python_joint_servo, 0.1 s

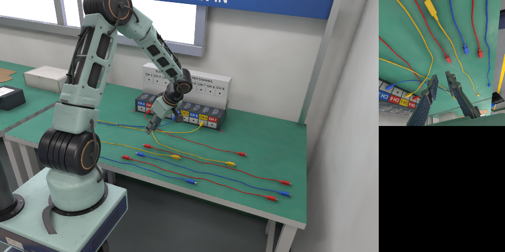R joints -4 29 -24 115 54 55 -132, 488 12 77, 14 48 -86, -97 25 -1, 26. Torso joints 290. Base. Camera -406 -434 674, 82 26 -50, 34 -94 6
arm.servo_j([-0.069, 0.503, -0.427, 2.002, 0.944, 0.964, -2.308])
arm.gripper.move(0.026)
torso.move(0.290)
base.move(0.000, 0.000, 0.000)

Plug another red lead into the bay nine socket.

arm.servo_j([-0.048, 0.520, -0.437, 1.993, 0.883, 1.029, -2.434])
